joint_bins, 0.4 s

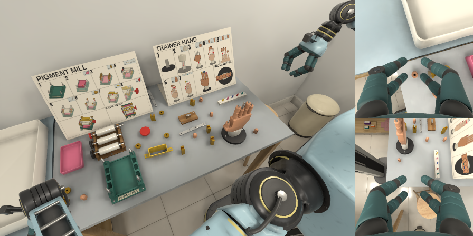R joints 92 80 -75 115 -59 86 -140, 404 -240 237, 1 50 -87, 100 -2 0, 26, tips 18 -21 131, 19 21 131, -19 21 131, -19 -21 131. L joints 101 107 -109 83 -116 62 -34, 317 756 74, 16 47 -87, 95 -31 0, 25, tips 19 21 131, 19 -21 131, -19 -21 131, -19 21 131. Torso joints 668. Base. Camera 60 401 676, 57 -23 -79, -41 -91 -3

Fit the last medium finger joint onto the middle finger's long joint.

128 128 128 128 128 128 128 60 128 128 128 128 128 128 128 128 128 128 128 128 126 127 126 126 128 125 130 57 128 128 128 128 128 128 128 128 128 128 128 128 128 128 128 128
